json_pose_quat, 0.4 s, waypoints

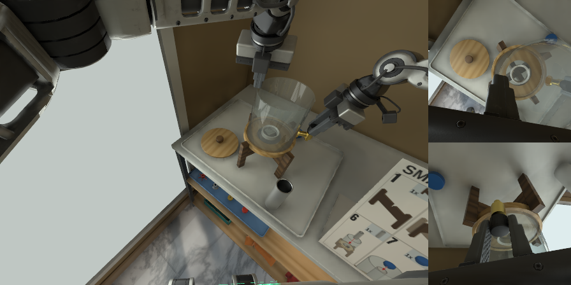R 452 -315 959, 13 32 -94, -93 37 0, 25. L 513 -139 1076, 29 -11 -95, -36 -93 0, 0. Base. Head -3 52. Camera 115 -4 1332, 62 -3 -78, -5 -100 0
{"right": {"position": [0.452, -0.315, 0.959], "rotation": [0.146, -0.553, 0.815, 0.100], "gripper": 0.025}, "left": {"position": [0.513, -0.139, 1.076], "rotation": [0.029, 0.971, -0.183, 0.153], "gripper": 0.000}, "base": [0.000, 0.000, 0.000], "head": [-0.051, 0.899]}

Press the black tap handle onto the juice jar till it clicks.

{"right": {"position": [0.452, -0.315, 0.948], "rotation": [0.147, -0.553, 0.814, 0.099], "gripper": 0.000}, "left": {"position": [0.513, -0.140, 1.059]}, "head": [-0.050, 0.896]}
